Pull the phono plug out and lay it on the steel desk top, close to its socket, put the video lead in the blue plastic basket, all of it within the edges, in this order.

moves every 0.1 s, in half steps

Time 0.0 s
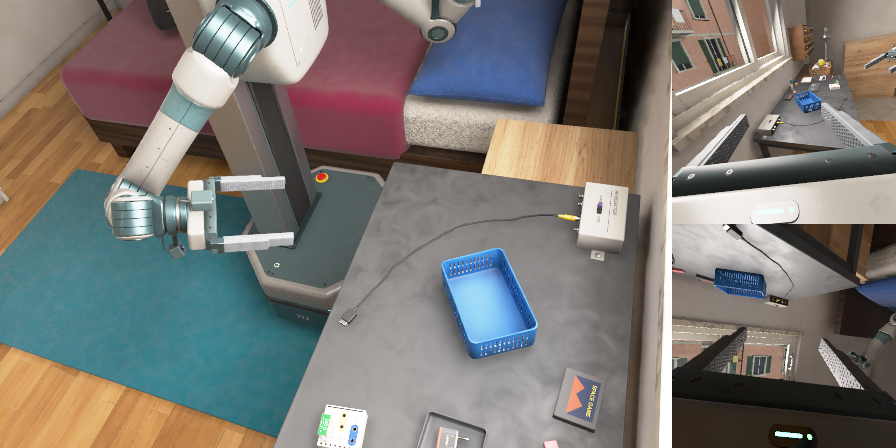C549 R447682421595528516484498599128e344713470 L565657527499519402400504502128e536722619

R499502502 L499502502
R507500504496496500500
R519500506492488498492
R541500513483476498500
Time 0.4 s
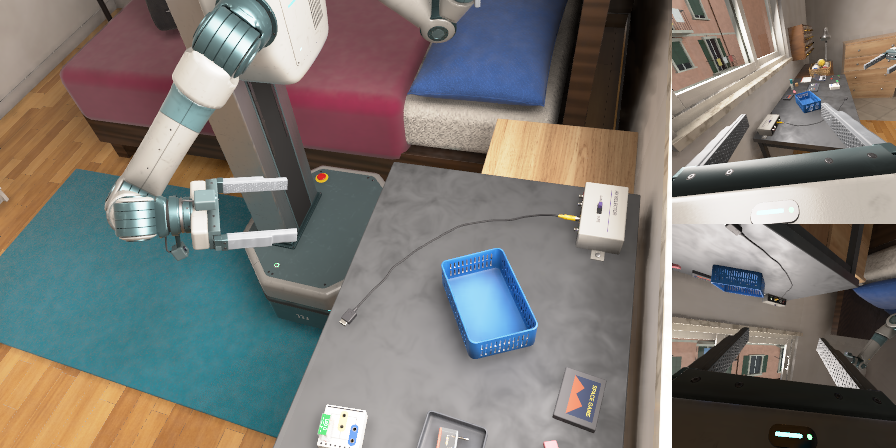C549 R449682422594527519480501598120e345713468 L565657527499519402400504502128e536722619

R563500519473464494495
R579500523465456492500
R588500523461450492494
R591502525459450491500
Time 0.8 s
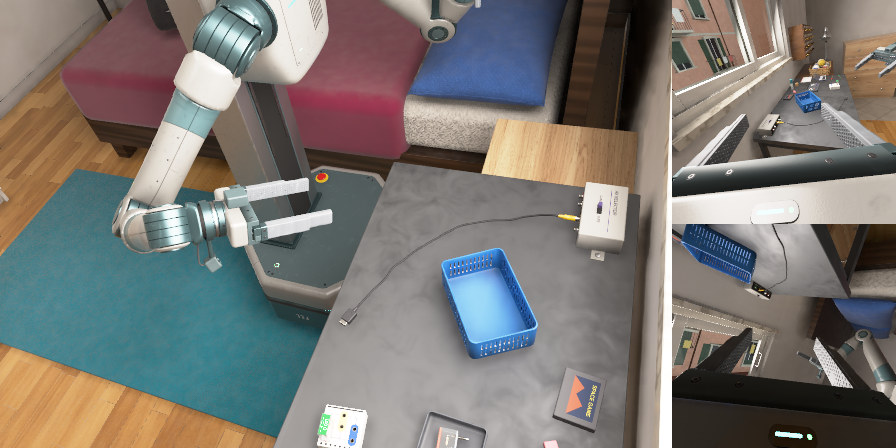C549 R463682425588529538455521587109e353713452 L565657527499519402400504502128e536722619

R593504526456450489493 L498500504
R594504524454454488500
R597504524451456485494e587468388
R600508521450460484500
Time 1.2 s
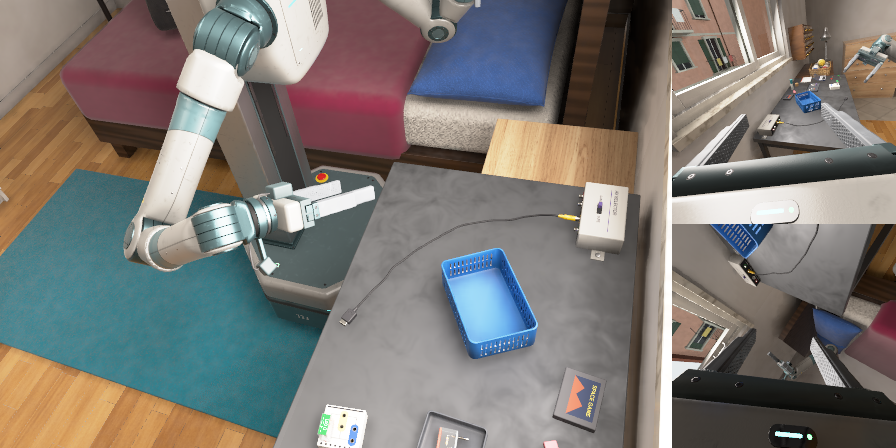C549 R480682429577536553436546561096e367709433 L565657527499519402400504502128e536721619

R605510521447464480494
R607512521445468479500
R608512519443472475494
R609512517442476477500
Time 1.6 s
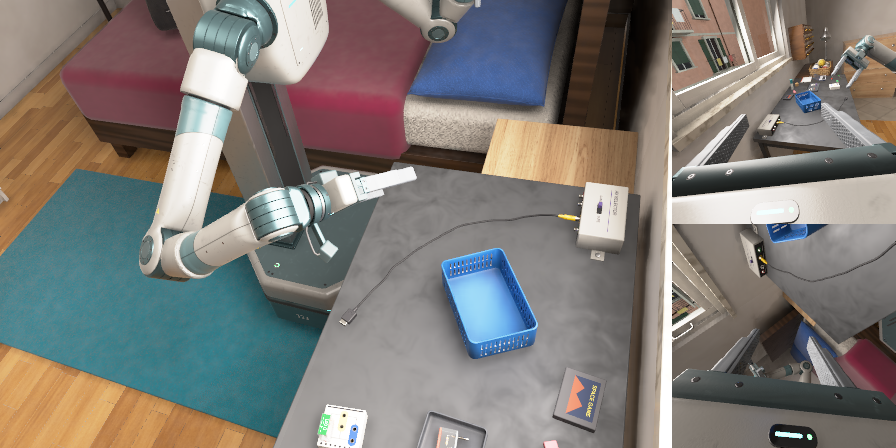C549 R498684432571544555434570529084e381704419 L565657527499519402400504502128e536721619

R609510517439480478494
R608508516437482481500e584438427
R606508515436484483495
R601508512437486486500
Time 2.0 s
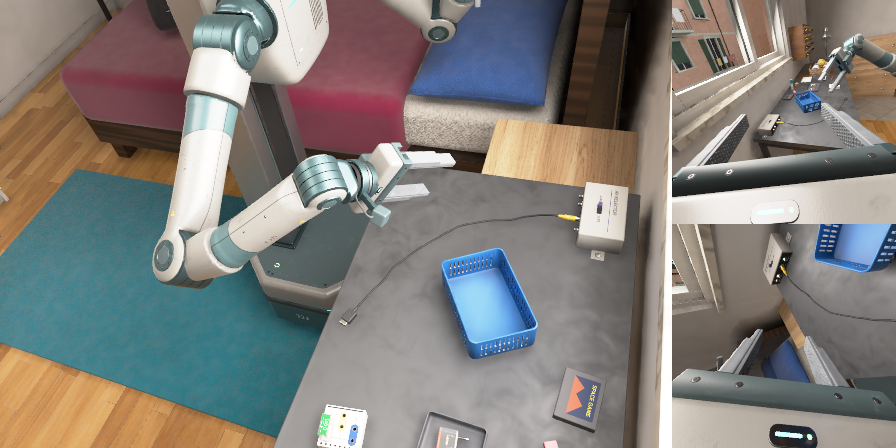C549 R518686435570555545441580493073e395696408 L565657527499519402400504502128e536722619

R594508511438486488500
R588512510438486493495
R588520510437486495500
R586528509435484498495
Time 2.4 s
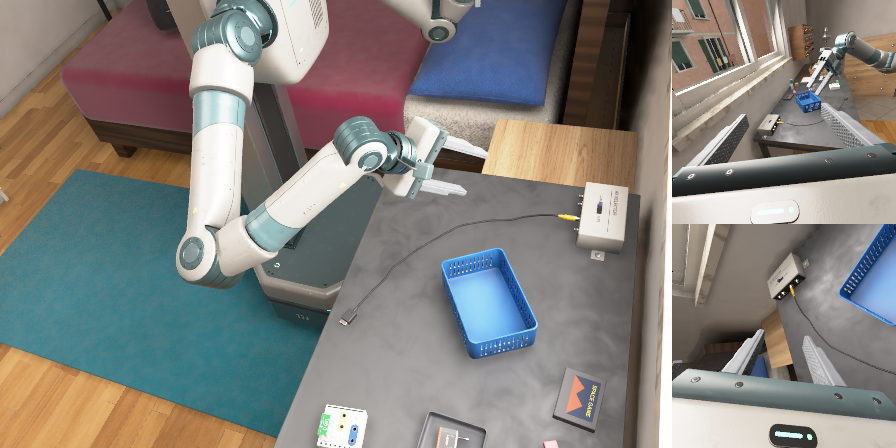C549 R533689437569567529446573458063e412687400 L565657527499519402400504502128e536722619

R586536509436484501500
R585542511435482505496
R583544511435482505500
R581542511436480508496
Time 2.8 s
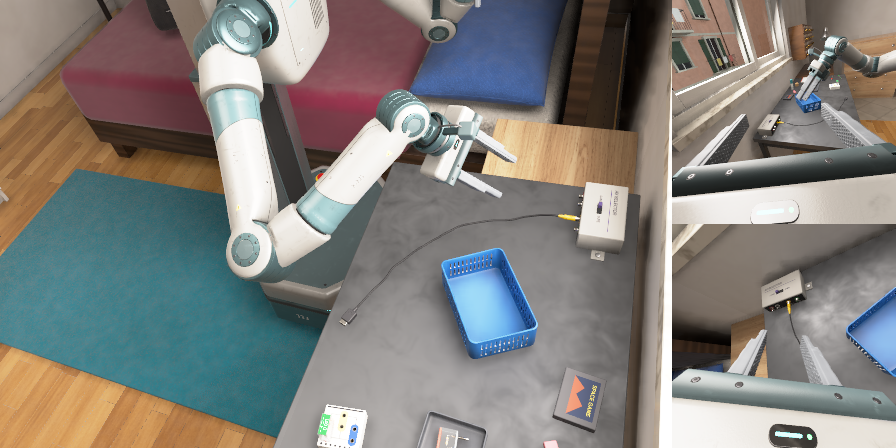C549 R548697438564576508451549428055e434689401 L565657527499519402400504502128e536722619

R578536509435480510500
R575528509437480511496
R571522507440480510500
R562518507447482509500
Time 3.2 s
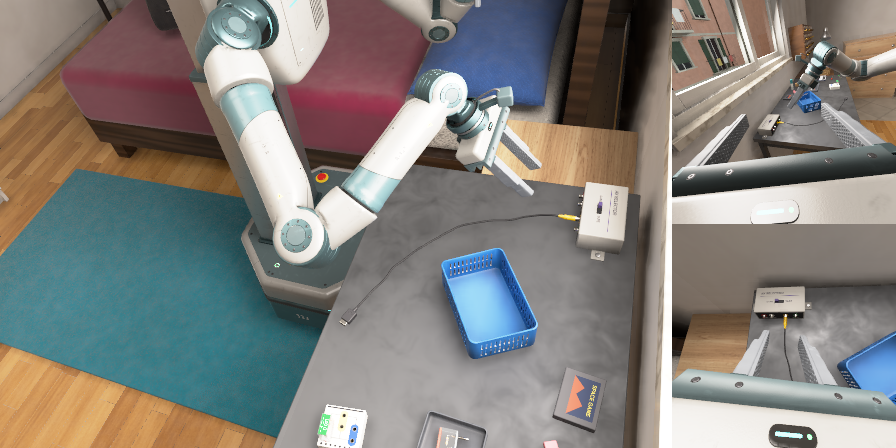C549 R561702439560579487460516410051e454688406 L565657527499519402400504502128e536722619

R547514506459486507500
R529508505472490505500
R514504503
hold
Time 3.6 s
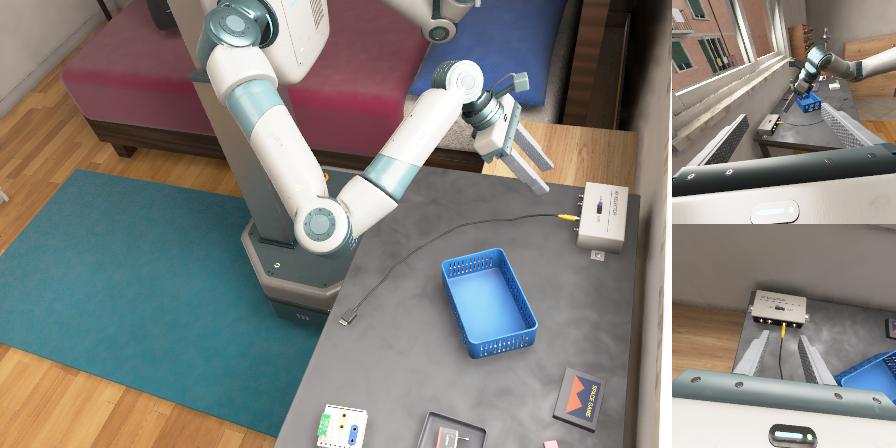C549 R566703439558578478465500407051e463687409 L565657527499519402400504502128e536722619

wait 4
R497502501
R496502503
hold
hold
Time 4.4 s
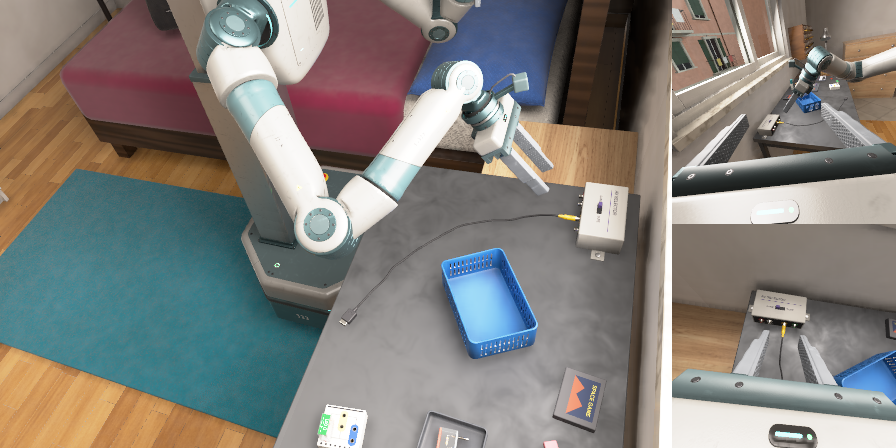C549 R566703439558578478465500407051e463687410 L565657527499519402400504502128e536722619

hold
R508518498500500500494
R517536494500500500484
R534562489
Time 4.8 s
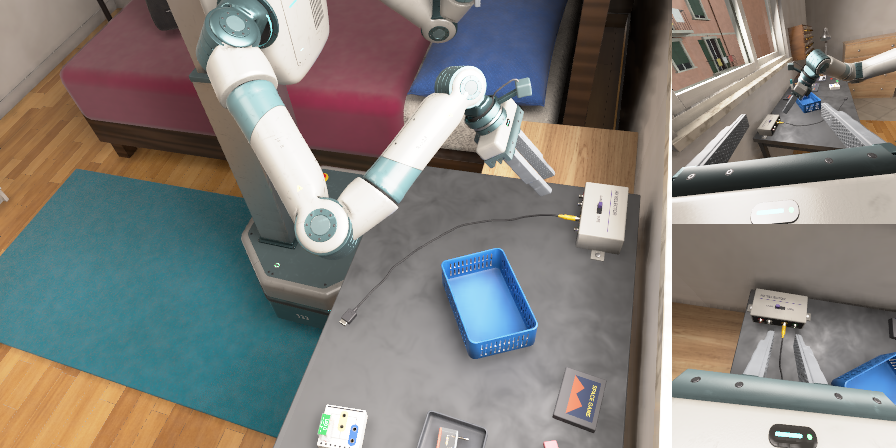C549 R568707439558578478464500407035e463688410 L565657527499519402400504502128e536722619

R543576485500500500494
R545582484
R541576484
R534562489
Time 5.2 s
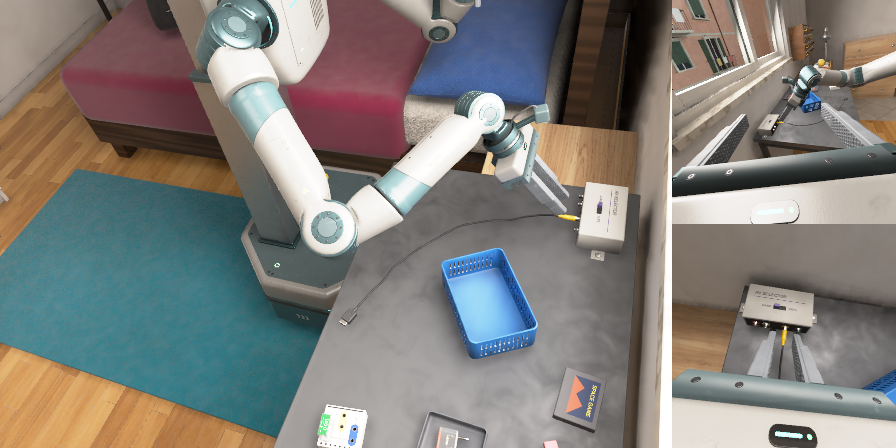C549 R576720436558579478464500407029e464694413 L565657527499519402400504502128e536722619

R525546491
R517536494
R515528494
R509518496
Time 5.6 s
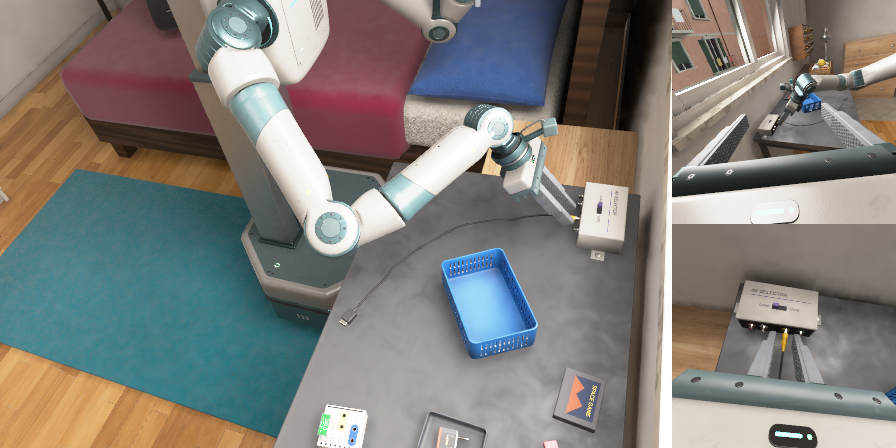C549 R579726435558579478464500407029e465696416 L565657527499519402400504502128e536722619

hold
R500504500
hold
R499502502500500500471
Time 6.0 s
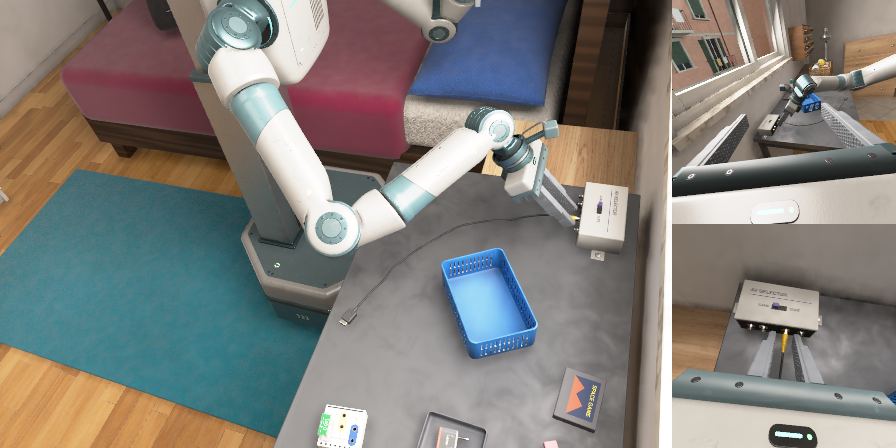C549 R580727434558578478464500407029e465697416 L565657527499519402400504502128e536722619

hold
hold
hold
R495500504
R486500508
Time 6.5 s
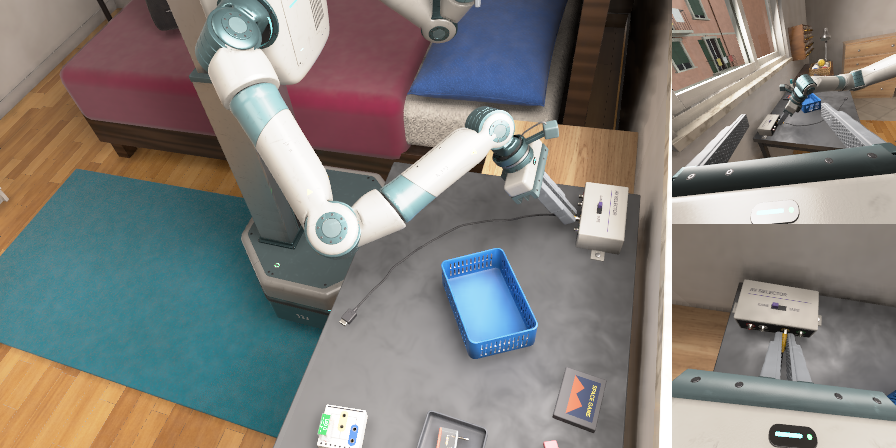C549 R580727434558578478464500407008e465697416 L565657527499519402400504502128e536722619

R475500512
R463500518500500500500
R453502522
R451506523
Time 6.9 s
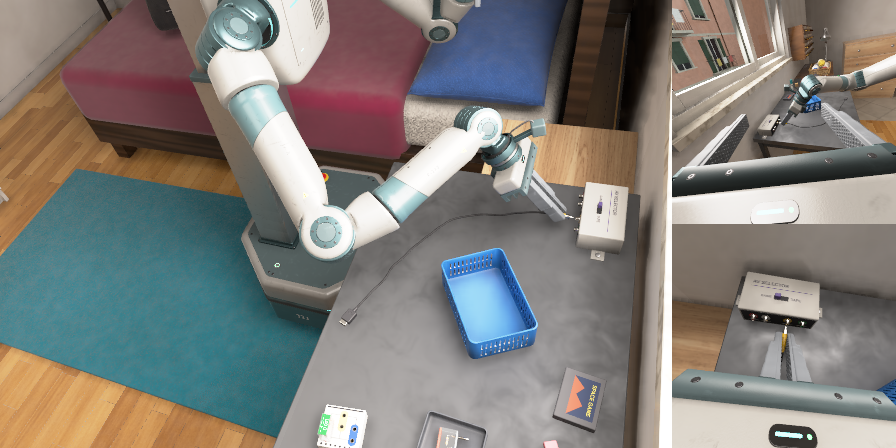C549 R574727437558578477464500407008e462698415 L565657528499519402400504502128e536722619

R466514511 L499502502
R478524506
R488526505
R491524504 L499502502
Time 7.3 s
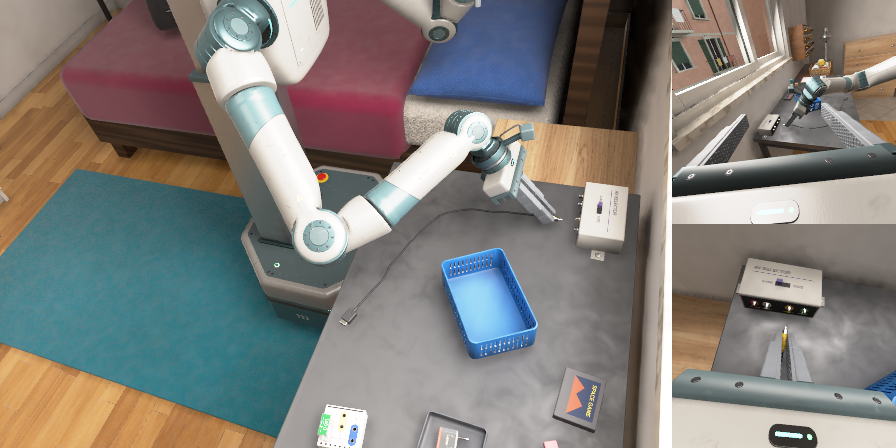C549 R570731438558578478464500407008e458700415 L566657527499519402400504502128e536722619

R492520502
R495512502
hold
hold
